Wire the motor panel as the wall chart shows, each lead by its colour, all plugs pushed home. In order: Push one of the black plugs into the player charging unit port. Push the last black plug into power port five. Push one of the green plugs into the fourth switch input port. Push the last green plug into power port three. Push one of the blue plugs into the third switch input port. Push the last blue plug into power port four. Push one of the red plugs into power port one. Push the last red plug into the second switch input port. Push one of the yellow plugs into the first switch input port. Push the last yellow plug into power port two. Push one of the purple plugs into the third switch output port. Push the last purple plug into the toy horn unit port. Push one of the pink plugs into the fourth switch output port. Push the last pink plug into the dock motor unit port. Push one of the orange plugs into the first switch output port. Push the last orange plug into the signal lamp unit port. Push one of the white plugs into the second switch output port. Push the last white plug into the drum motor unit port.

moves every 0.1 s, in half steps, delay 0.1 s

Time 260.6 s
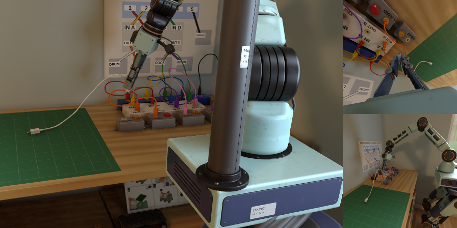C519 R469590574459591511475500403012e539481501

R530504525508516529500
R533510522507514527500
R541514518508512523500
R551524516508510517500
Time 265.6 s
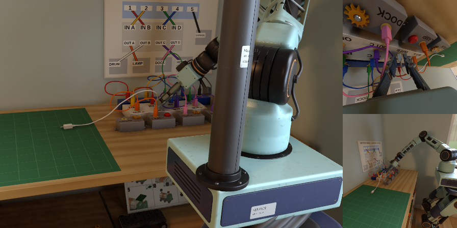C519 R496610589439574528459501409024e574502510

R519464491499504498500
R522458489497506495500
R522456489496510493500
R520454489494516490500
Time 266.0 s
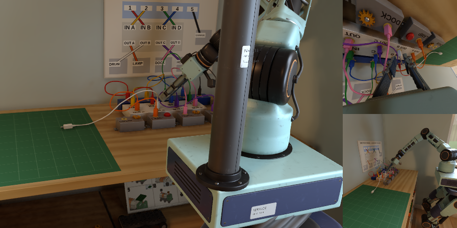C519 R501601587442576529456501410024e572492504

R513458485491522487500
R506466479490526485500
R497474472488530482522
R487484465486532484500
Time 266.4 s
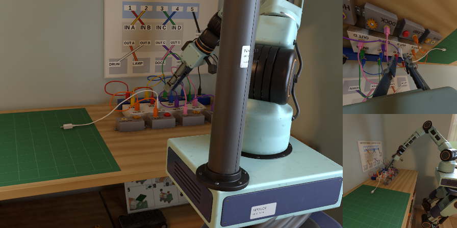C519 R503593583455583533441500419024e557477495

R479490457486532484500
R476496452486530484500
R473498447483530485500
R471502446481532486500
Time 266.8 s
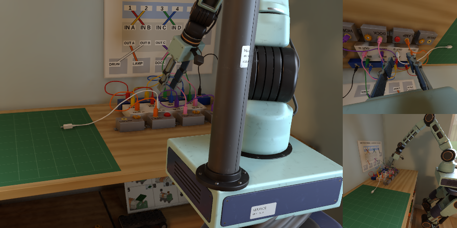C519 R499591573473590533424500435046e536469486

R471502448483532487500
R471502448483530487500
R471502446480530488500
R471502446480530490500
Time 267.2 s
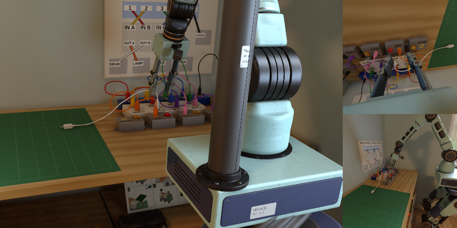C519 R492591561488596525411500455046e522468479

R471502446479532492500
R471502448479532492500
R467500455479530494500
R463500463478530496500
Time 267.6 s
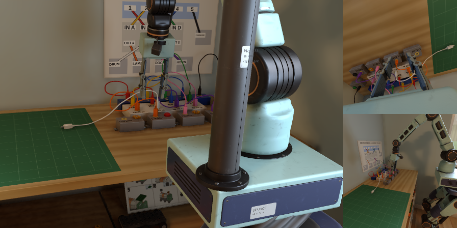C519 R486591550498599512402500478046e514469477

R459502476478530498500
R455502490480530498500
R449500503479530500500e462538533
R447500512479530502500
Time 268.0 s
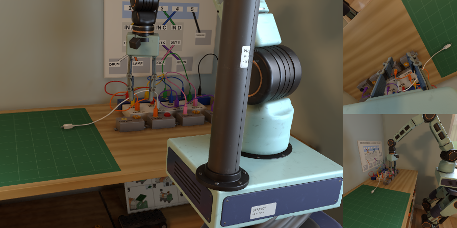C519 R476591546501600496400501501046e507475482

R443502519479530502500
R444502522480530505500
R445500520479530507500
R445498520481530507500
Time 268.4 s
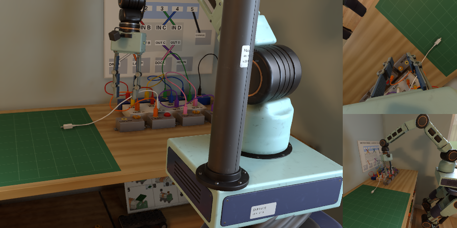C519 R464591550496598480403501525046e501487493

R442500521481532507500
R444500522481532509500
R444500524482530512500
R444500524482530512500
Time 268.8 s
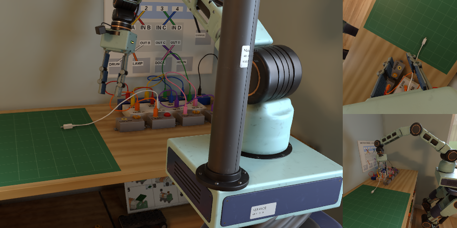C519 R451591554484593468412501547046e499500502

R444502522484530512500
R447504520486532515500
R450508517485532517500
R456516515485530517500
